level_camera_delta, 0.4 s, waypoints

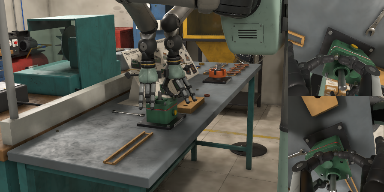R 113 415 1563, 0 100 0, 73 0 -69, 7, tips 0 -14 129, 23 90 139, 0 11 130, -23 90 139. L 6 415 1505, -1 100 0, 12 0 99, 7, tips 0 14 128, 23 -95 135, 0 -11 130, -23 -96 135. Base. Camera 511, -1 25 97, 100 4 0

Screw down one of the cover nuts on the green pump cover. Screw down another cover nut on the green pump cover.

R500501500500504500493t500507496i500490506m500490494r500491505 L500500500500504500493t500492496i500511507m500512494r500510507 B500500500
